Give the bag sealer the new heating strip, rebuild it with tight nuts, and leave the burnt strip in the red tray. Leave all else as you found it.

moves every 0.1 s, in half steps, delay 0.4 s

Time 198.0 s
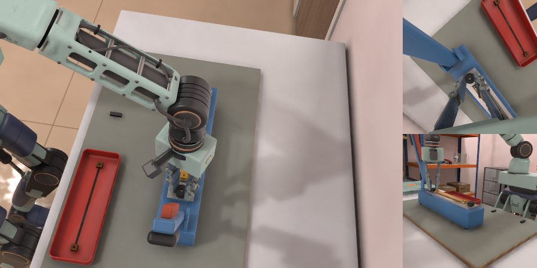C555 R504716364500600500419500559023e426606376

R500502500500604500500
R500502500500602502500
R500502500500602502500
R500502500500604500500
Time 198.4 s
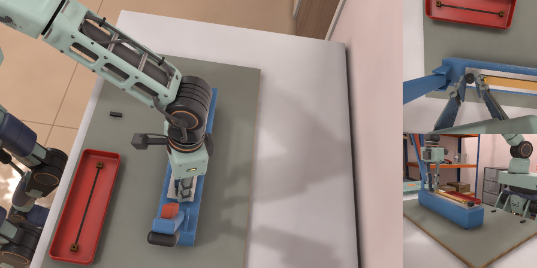C555 R504716364500600500485500599023e428604382

R500502500498606500500
R500502500498604502500
R500502500500604502500e509502521
R500502500500604502500
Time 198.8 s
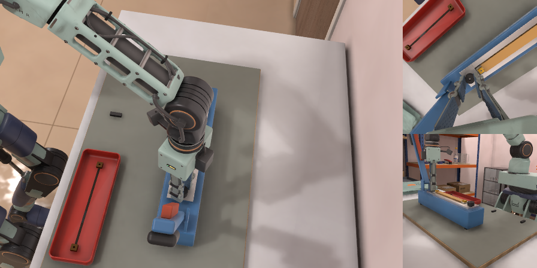C555 R504716364500600501559499581023e430603388

R498502500500602502500
R498502500500602502500
R498502500498594502500
R498502500498582502500
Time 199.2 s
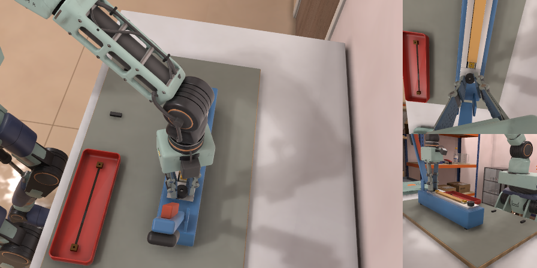C555 R504716364500600500599500515023e432603393

R498502500500572502500
R498502500500556502500
R498502500500536500500
R498502500500520500500
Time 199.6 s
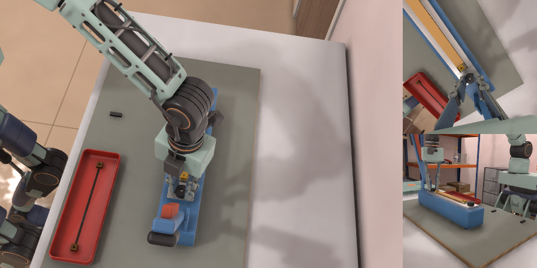C555 R504716364500600500584500446023e434604399

R498502500500512502500
R500502500500510502500
R498502500500512500500
R498502500500512500500
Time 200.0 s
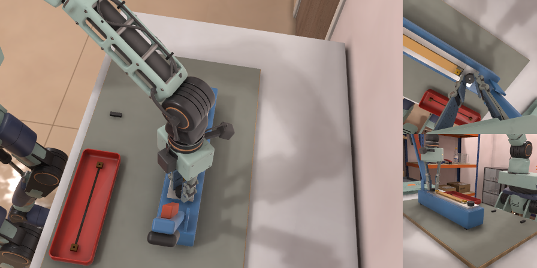C555 R504716364501600500561500421023e436604402

hold
hold
R498502500500502502510
R498502500500502500506
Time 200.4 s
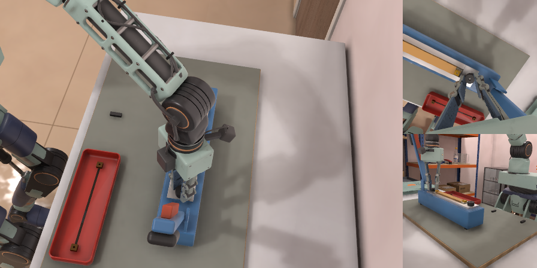C555 R504716364500600500555500417023e436605403

R502502500500502500500
hold
R502498500
R500482500
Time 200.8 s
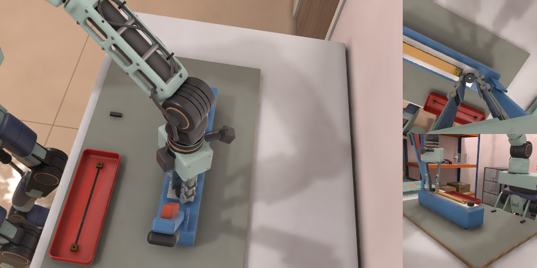C555 R504716364500600500554500416031e436605403

R500468504
R503466518500494500500
R506470536500486500500
R509476559500464500500
